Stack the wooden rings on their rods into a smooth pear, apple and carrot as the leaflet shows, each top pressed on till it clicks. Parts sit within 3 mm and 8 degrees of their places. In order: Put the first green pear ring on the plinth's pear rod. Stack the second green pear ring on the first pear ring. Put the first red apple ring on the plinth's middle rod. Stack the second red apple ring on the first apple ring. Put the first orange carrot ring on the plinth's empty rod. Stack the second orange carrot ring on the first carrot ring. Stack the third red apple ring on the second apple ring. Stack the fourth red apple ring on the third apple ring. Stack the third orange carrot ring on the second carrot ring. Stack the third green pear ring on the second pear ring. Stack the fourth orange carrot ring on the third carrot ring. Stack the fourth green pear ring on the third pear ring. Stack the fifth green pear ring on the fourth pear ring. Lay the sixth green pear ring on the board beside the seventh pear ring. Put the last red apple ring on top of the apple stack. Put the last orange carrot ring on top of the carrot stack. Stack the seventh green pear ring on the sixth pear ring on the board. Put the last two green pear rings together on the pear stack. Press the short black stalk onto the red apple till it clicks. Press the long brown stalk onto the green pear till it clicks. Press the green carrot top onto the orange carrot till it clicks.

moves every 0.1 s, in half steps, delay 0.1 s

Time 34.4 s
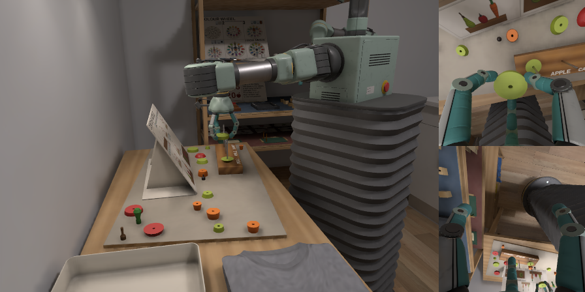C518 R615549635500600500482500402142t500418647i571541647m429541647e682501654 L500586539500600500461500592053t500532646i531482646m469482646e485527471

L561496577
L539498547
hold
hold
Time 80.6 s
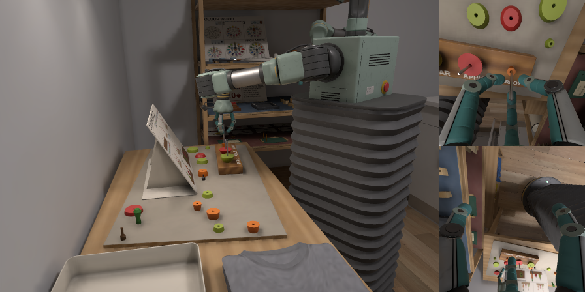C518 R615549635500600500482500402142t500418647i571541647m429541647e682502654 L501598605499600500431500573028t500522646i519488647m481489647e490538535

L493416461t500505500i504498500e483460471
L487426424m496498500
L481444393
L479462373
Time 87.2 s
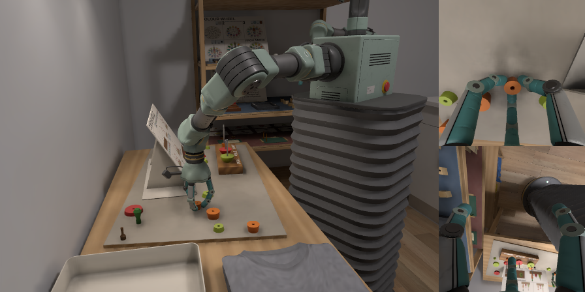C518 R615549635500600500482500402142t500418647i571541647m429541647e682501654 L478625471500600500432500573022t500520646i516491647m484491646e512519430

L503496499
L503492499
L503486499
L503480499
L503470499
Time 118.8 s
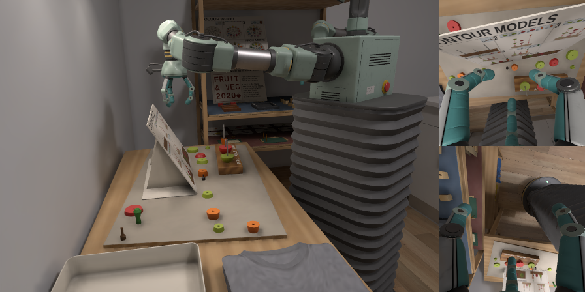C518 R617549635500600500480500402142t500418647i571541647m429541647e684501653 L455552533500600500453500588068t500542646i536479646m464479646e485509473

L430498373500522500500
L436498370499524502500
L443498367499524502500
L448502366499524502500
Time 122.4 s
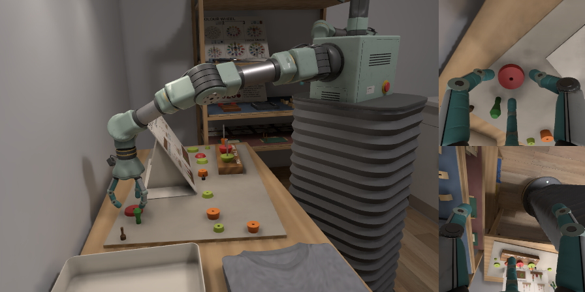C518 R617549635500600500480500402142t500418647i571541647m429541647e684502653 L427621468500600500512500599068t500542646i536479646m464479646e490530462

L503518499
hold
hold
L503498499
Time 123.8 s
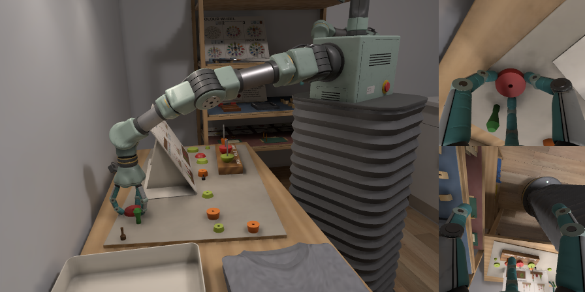C518 R617549635500600500480500402142t500418647i571541647m429541647e684501653 L427626468500600500512500599052t500532646i531482647m470483646e489533465

Lt500494498i492505498m508505498
Lt500490497i489507496m512507496
hold
Li489506497
Lm510506497
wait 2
L503494499e494496510
L503490499
L503484499
L504478500
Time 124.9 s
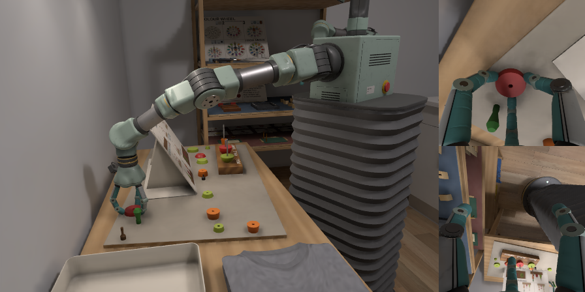C518 R617549635500600500480500402142t500418647i571541647m429541647e684501653 L427626468500600500512500599050t500531646i530483646m471483646e489532465

L504468500
L504454500
L503426499
L503398499
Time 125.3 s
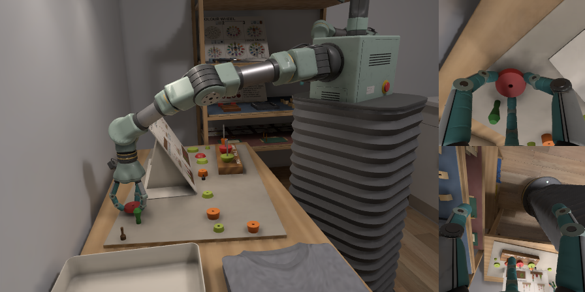C518 R617549635500600500480500402142t500418647i571541647m429541647e684502653 L427622468500600500512500599050t500531646i530483646m471483646e489529463

L504374500500496500500
L505362503500492500500
L508356507500490500500
L511356513498488499500
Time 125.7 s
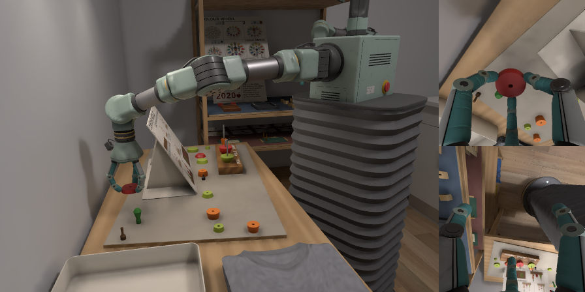C518 R617549635500600500480500402142t500418647i571541647m429541647e684502653 L427604469500600501511499599050t500531646i530483646m471483646e493523454

L513356522498488499500
L515358530498488499500
L521362543500488500500
L528368554501488498500
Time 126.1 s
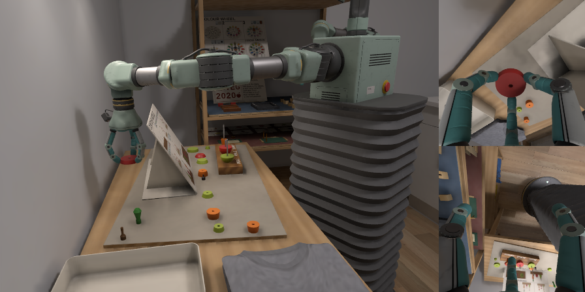C518 R617549635500600500480500402142t500418647i571541647m429541647e684502653 L428581471500600500504500600050t500531646i530483646m471483646e496520450

L535380570501488498500
L540392585498488499500
L545414602498490499500
L552436616500490500500
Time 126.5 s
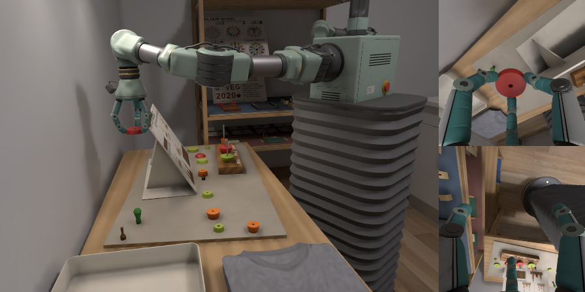C518 R617549635500600500480500402142t500418647i571541647m429541647e684502653 L433561482500600501497499600050t500531646i530483646m471483646e495517451

L556460623500488500500
L560476628501488498500
L564488626501488498500e476480547
L569494626501490498500e477480549
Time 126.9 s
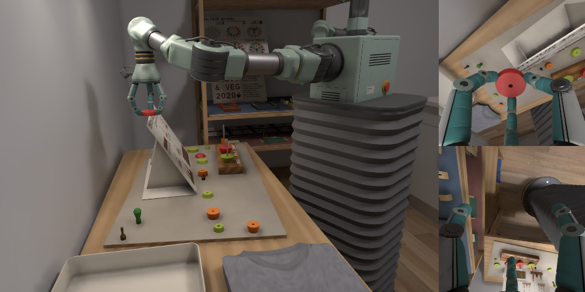C518 R617549635500600500480500402142t500418647i571541647m429541647e684501653 L441553502499600500491500600050t500531646i530483646m471483646e492514456

L573496622500490500500
L579496620501488498500
L584496616501488498500
L588496614501488498500
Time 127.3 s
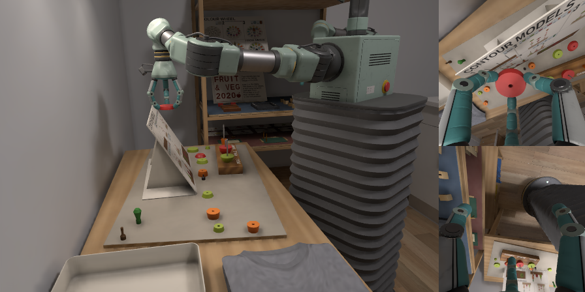C518 R617549635500600500480500402142t500418647i571541647m429541647e684501653 L452552522500600500485500599050t500531646i530483646m471483646e489511464

L593496608500490500500
L598496604502492501500
L603496600
L607498598
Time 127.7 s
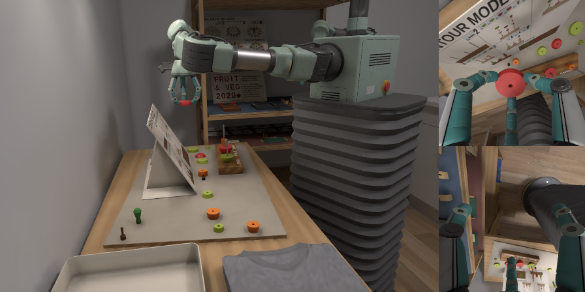C518 R617549635500600500480500402142t500418647i571541647m429541647e684501653 L467552541500600500479500598050t500531646i530483646m471483646e485510475

L610500592
L611506591
L611520586
L606536583501500498500
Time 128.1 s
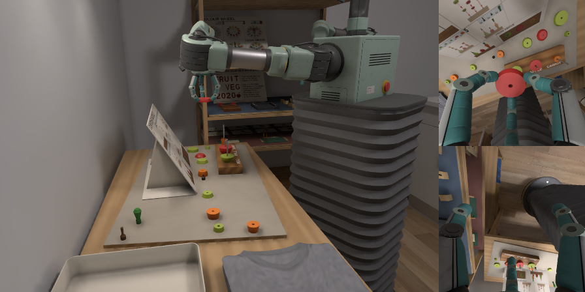C518 R617549635500600500480500402142t500418647i571541647m429541647e684501653 L484553557499600500478500597050t500531646i530483646m471483646e482509488

L600560575
L589580566
L573600554
L558614542
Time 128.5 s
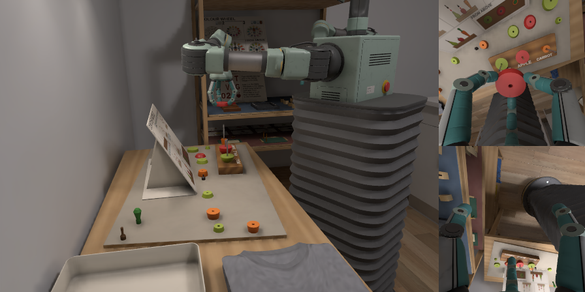C518 R617549635500600500480500402142t500418647i571541647m429541647e684501653 L501561570499600500478500598050t500531646i530483646m471483646e481514504

L541626529
L529630518
L518618509
L511594505
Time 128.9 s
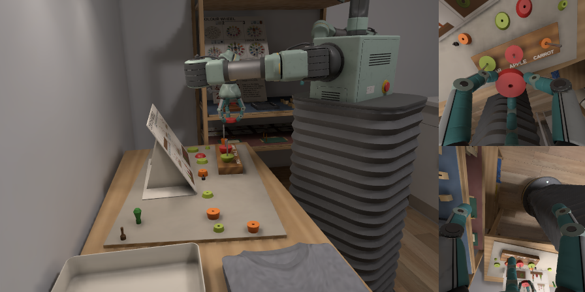C518 R617549635500600500480500402142t500418647i571541647m429541647e684501653 L509582576500600500478500597050t500531646i530483646m471483646e482527512

L506558501
L503528499
hold
hold
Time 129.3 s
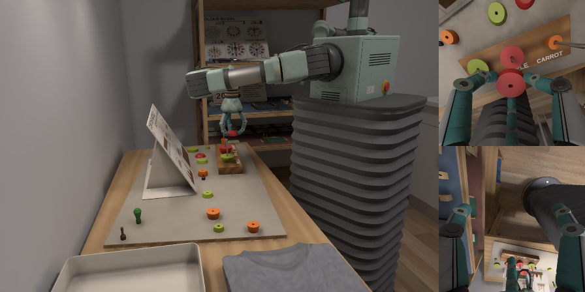C518 R617549635500600500480500402142t500418647i571541647m429541647e684501653 L510594577500600500478500598050t500531646i530483646m471483646e483534512

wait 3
L499498497
L498498496
hold
hold
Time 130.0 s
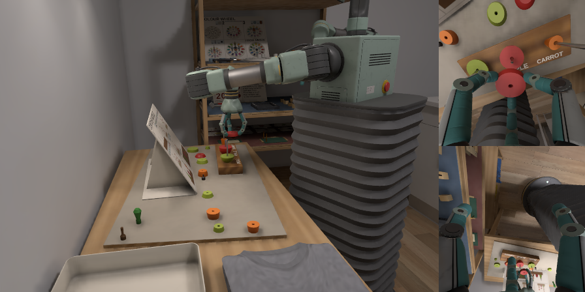C518 R617549635500600500480500402142t500418647i571541647m429541647e684501653 L510594577500600500478500598050t500531646i530483646m471483646e483535512

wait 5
Lm510507497
L501498498
L489506503
L476514509
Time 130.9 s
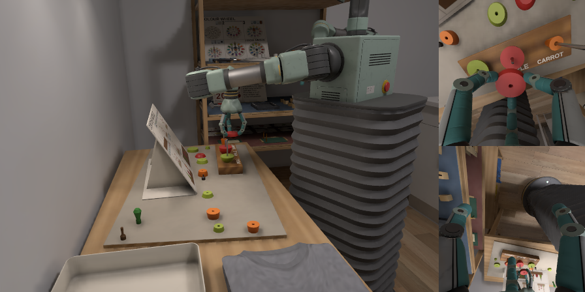C518 R617549635500600500480500402142t500418647i571541647m429541647e684501653 L510594577500600500478500597050t500531646i530482646m471483646e483535512

L466520514
L463522515
L472522511
L485518505
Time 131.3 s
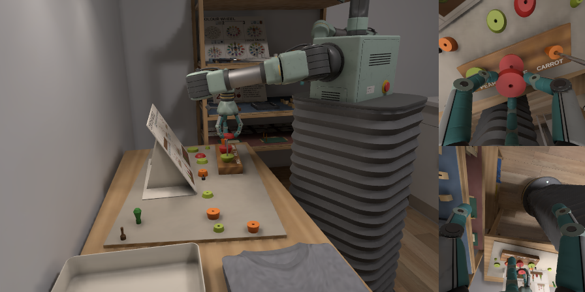C518 R617549635500600500480500402142t500418647i571541647m429541647e684501653 L505598579500600500478500597050t500531646i530482646m470484646e483536512

L496514500
L500512500
L501516498
L501520498
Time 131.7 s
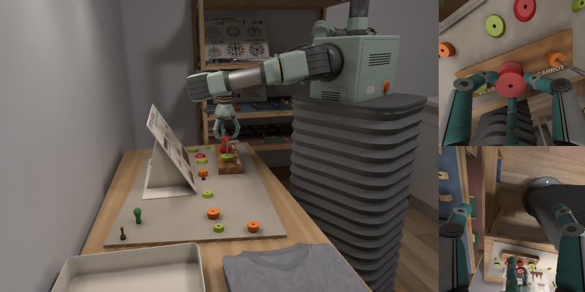C518 R617549635500600500480500402142t500418647i571541647m429541647e684501653 L503601580500600500478500598050t500531646i530482646m470484646e483537512

L501530498
L501538498
L501534498
L502524497t500494498i492506497m508505497
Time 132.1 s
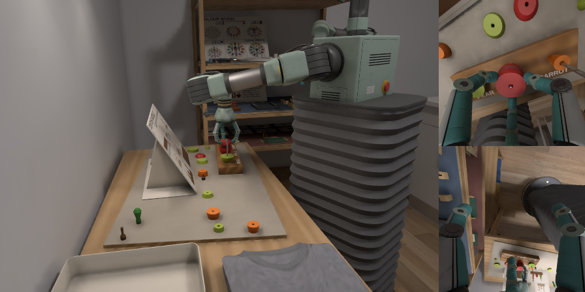C518 R617549635500600500480500402142t500418647i571541647m429541647e684501653 L503605580500600500478500597050t500531646i530482646m470484646e484540512

Lt500498499i497502499m503502499
Lt500501500i501500500m499500500
L501500498t500502500i502499500m498499500
Lt500503500i503498500m497498500
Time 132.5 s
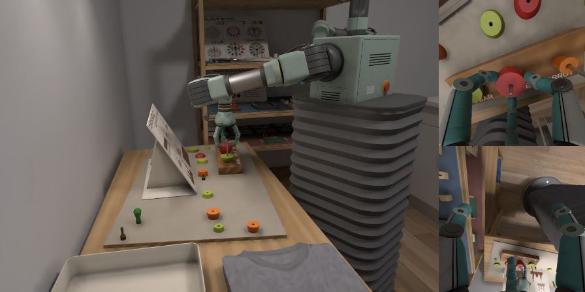C518 R617549635500600500480500402142t500418647i571541647m429541647e684501653 L503609580500600500478500598052t500533646i531482646m470483646e484542512

Lt500504500i503498500m496498500
Lt500507500i504497500m496497500
Li502498500
hold
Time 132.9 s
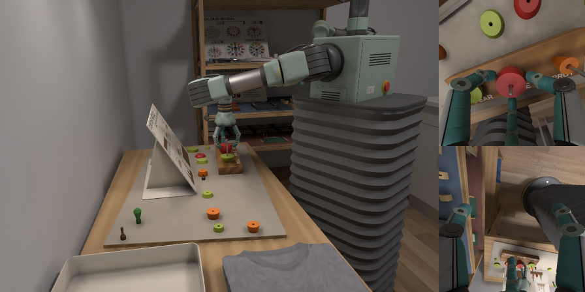C518 R617549635500600500480500402142t500418647i571541647m429541647e684501653 L503609580500600500478500598061t500537646i534480646m466481646e484542512

hold
hold
Li501500500
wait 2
Rt500507500i494496500m506496500 L501490498
R501496498t500512500i490494500m510494500 L501478498
Rt500511500i490494500m510494500 L501456498
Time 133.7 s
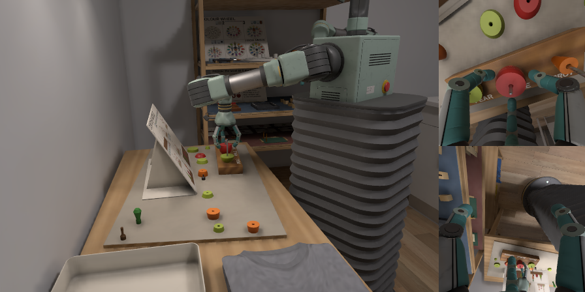C518 R617549635500600500480500402140t500422647i567539647m433539647e684501653 L503608580500600500478500597066t500541646i536479646m465480646e484542512

Rt500509499i491495499m509495499 L501434498500498500500
Rt500506500i491495500m509495500 L502408497500490500500
Rt500505500i490495500m510495500 L504390493500480500500
Rt500506500i490494500m510494500 L503378490500470500500
